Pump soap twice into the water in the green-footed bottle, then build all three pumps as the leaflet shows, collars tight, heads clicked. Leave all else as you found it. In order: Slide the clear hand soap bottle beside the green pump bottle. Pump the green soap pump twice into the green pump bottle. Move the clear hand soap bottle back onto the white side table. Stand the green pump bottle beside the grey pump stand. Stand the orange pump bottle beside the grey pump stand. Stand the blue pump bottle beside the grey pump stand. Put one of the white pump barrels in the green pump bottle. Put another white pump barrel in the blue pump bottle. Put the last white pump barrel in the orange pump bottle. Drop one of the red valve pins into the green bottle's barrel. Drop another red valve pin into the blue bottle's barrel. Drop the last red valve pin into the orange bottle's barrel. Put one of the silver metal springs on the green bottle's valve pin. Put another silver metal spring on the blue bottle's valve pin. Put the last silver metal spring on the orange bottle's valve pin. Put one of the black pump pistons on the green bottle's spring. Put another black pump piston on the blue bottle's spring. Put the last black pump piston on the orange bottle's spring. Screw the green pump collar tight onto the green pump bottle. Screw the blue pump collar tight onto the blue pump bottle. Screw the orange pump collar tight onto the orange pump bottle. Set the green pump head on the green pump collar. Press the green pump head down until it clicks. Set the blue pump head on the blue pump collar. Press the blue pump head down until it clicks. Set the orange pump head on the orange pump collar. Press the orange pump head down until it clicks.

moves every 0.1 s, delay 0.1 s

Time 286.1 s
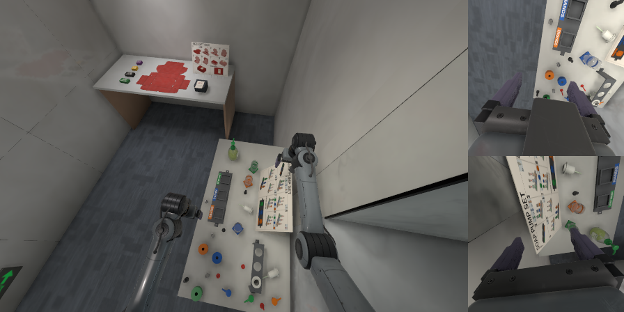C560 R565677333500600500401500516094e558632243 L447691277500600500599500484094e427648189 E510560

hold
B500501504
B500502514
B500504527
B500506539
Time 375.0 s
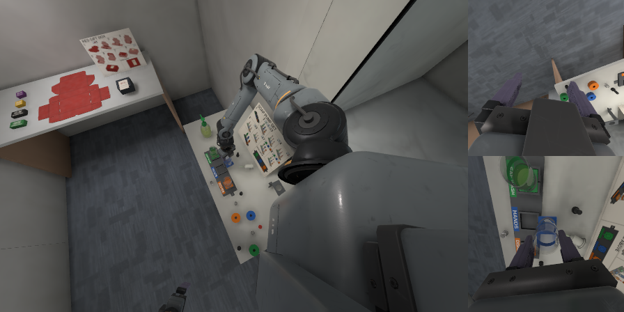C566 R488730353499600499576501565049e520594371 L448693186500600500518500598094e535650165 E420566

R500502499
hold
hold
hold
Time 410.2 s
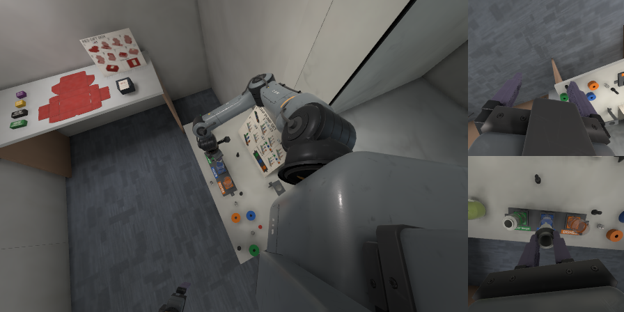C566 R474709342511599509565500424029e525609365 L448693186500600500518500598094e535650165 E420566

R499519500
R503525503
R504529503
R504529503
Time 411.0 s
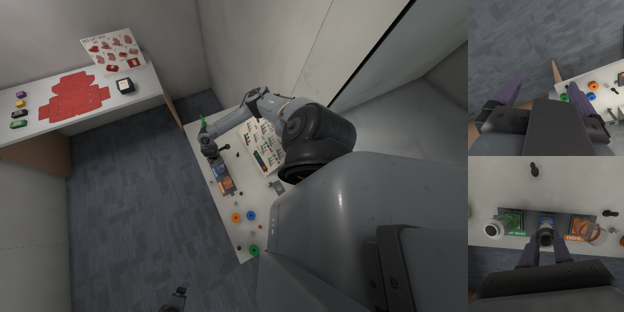C566 R474730342511599509565499424029e523618359 L448693186500600500518500598094e535650165 E420566

R501507500
R498504499
R497502497499501501500
R498502498498501503500
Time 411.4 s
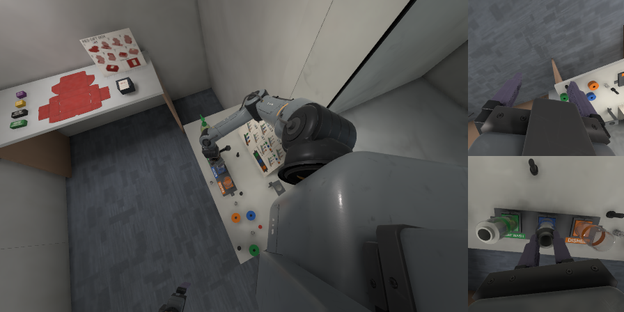C566 R474734343511599509565500424029e522619358 L448693186500600500518500598094e535650165 E420566

R501502501496500505500
R501503501495500506500
R501503501495500506500
hold
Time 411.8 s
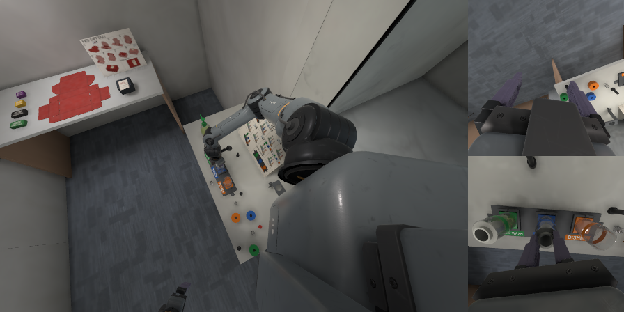C566 R474735342504600503565500424029e526618360 L448693186500600500518500598094e535650165 E420566

R501502501499500501500
hold
hold
hold
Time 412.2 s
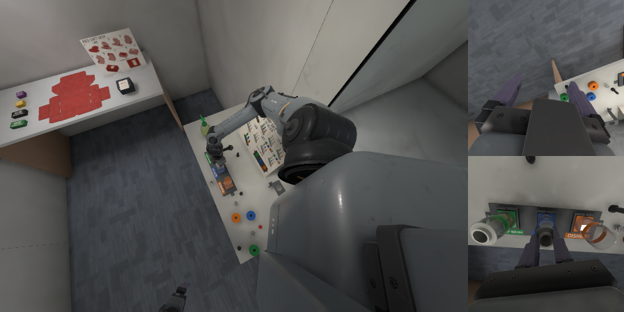C566 R474735343501600500565500424029e528617360 L448693186500600500518500598094e535650165 E420566

R500492500
R500481500
R500474500
R500472500
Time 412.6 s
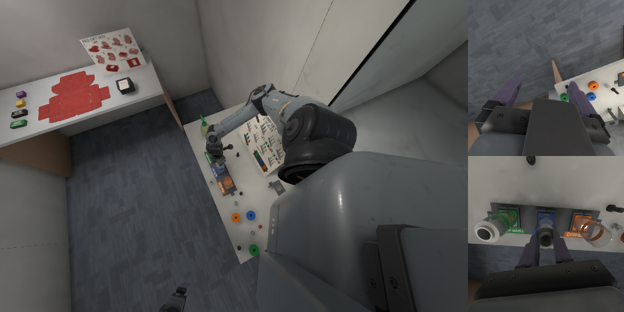C566 R474731342501600501565500424029e529615362 L448693186500600500518500598094e535650165 E420566

R500471500
R500471500
R499473501
R500476500
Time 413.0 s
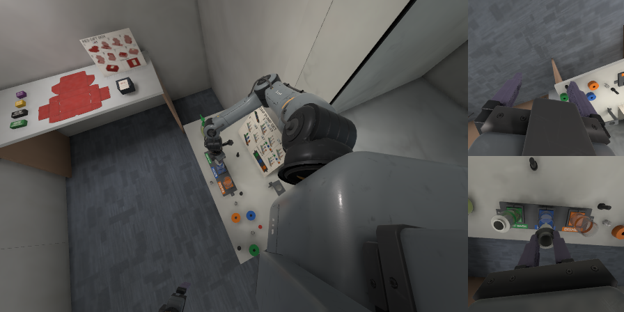C566 R474718342501600501565500424029e531608367 L448693186500600500518500598094e535650165 E420566

R500482500501500498500
R500488500504500495500
R500490499505500493500
R501491500506500493500
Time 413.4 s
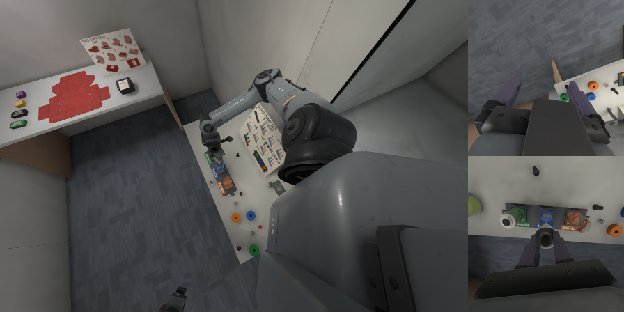C566 R474710343504600503565500424029e530606368 L448693186500600500518500598094e535650165 E420566

R501496501
R500502500
R500503500
R500502499
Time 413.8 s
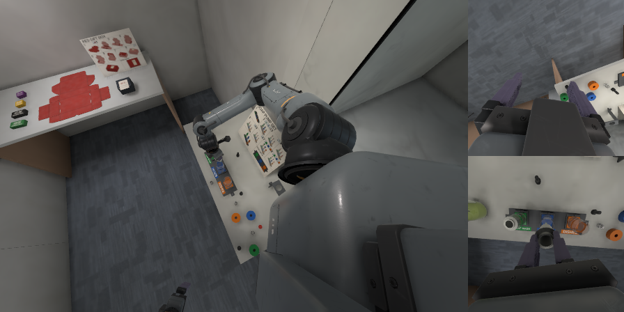C566 R474708343511599509564500424029e526608366 L448693186500600500518500598094e535650165 E420566

R500501500
R500501500
hold
hold
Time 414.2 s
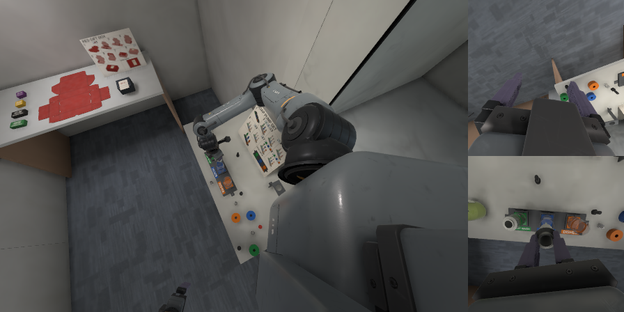C566 R474709343511599509565500424029e526608366 L448693186500600500518500598094e535650165 E420566

R495504497501500499500
R491508494501500498500
R494514495501500499500
R500519500
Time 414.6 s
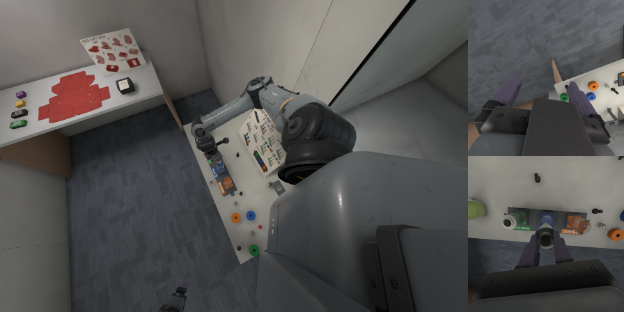C566 R472710341512599509564499424029e523611364 L448693186500600500518500598094e535650165 E420566

R504526503
R504530503
R503529503
R503526503
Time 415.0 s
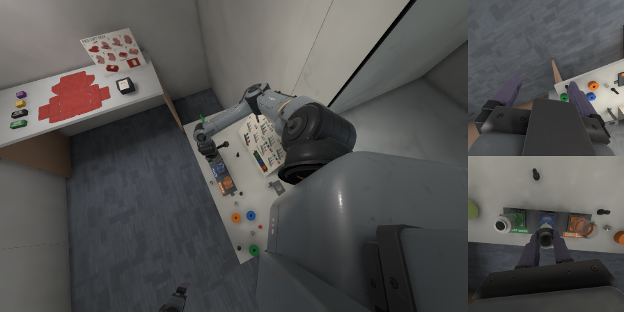C566 R473721342512599510565499424029e522615361 L448693186500600500518500598094e535650165 E420566

R503522502
R502518502
R501512501
R501507500
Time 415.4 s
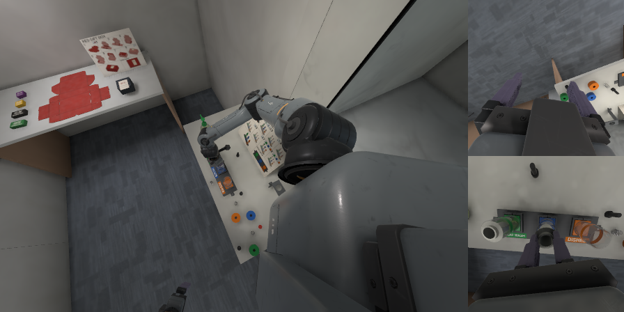C566 R474732343512599510565500424029e522619358 L448693186500600500518500598094e535650165 E420566

R499504499
R497502498
R498502498497500503500
R500502500495500505500
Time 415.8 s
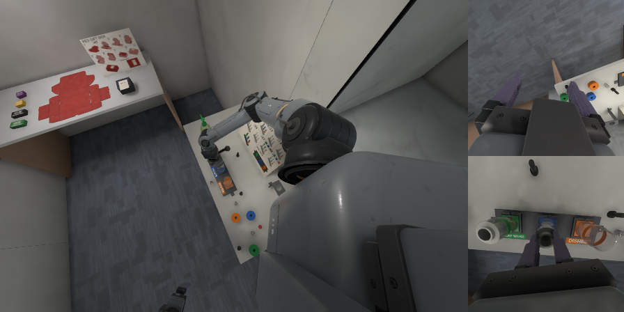C566 R474734343512599510565500424029e521620357 L448693186500600500518500598094e535650165 E420566

R502502502495500506500
R500502501495500506500
R501503500497500504500
R501502501499500502500
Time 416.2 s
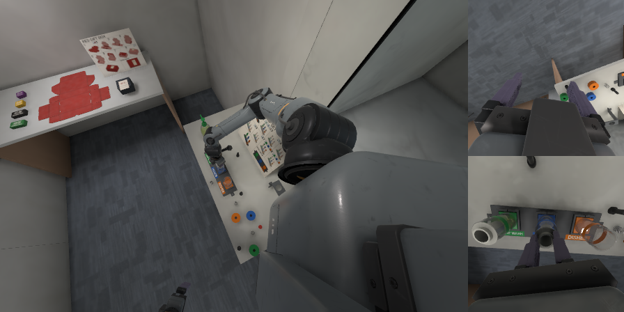C566 R474735343504600502565499424029e526618360 L448693186500600500518500598094e535650165 E420566

hold
R500502501500500500500
hold
R500501500
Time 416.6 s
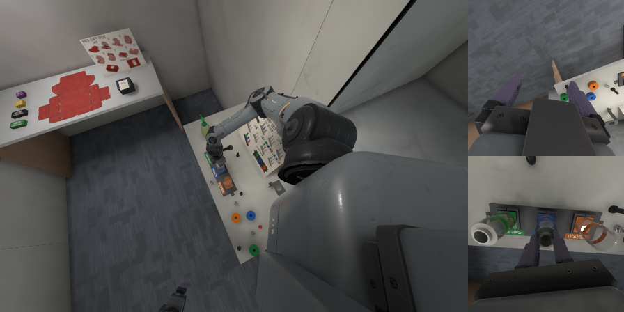C566 R474735343502600501565500424029e528617360 L448693186500600500518500598094e535650165 E420566

hold
R500502500500500500515
hold
hold
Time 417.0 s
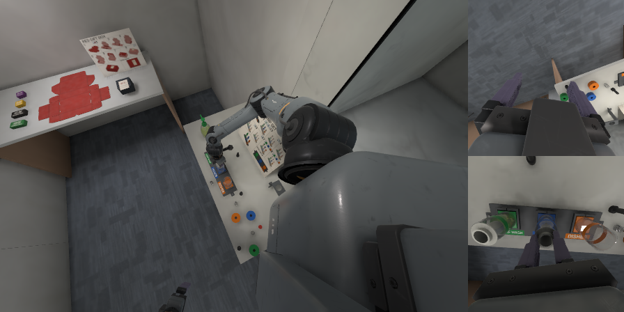C566 R474735343502600501565500424029e528617360 L448693186500600500518500598094e535650165 E420566

hold
hold
hold
hold
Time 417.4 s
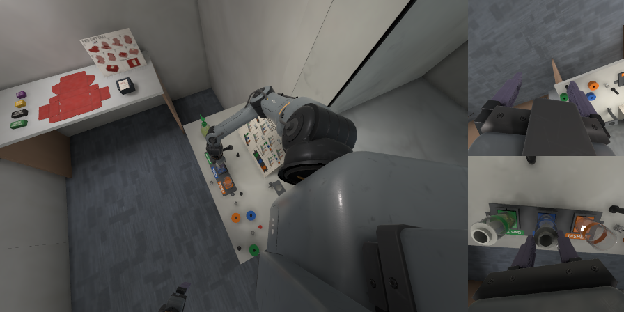C566 R474735343502600501565500424044e528618360 L448693186500600500518500598094e535650165 E420566

hold
R501491500e500492505
R502482500
R507481498
